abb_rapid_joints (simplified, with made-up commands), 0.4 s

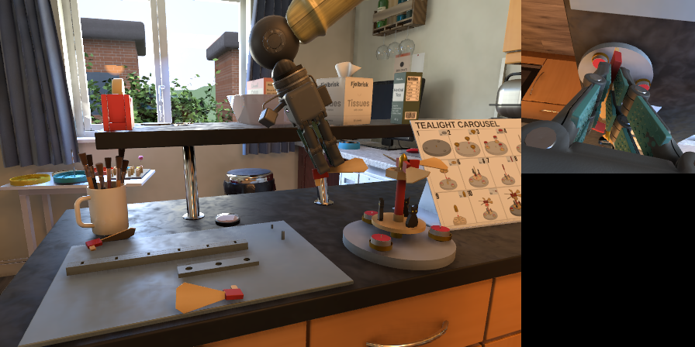R joints 140 30 26 109 122 79 -9, 649 -312 207, -26 -37 -89, 79 -61 2, 7. Torso joints 712. Base. Camera 293 206 311, 70 -68 -21, -69 -72 0
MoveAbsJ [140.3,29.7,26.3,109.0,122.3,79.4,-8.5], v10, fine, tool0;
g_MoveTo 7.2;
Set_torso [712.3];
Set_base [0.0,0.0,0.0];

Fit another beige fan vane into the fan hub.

MoveAbsJ [152.9,36.0,15.4,115.2,122.1,79.0,8.4], v300, fine, tool0;
g_MoveTo 0.3;
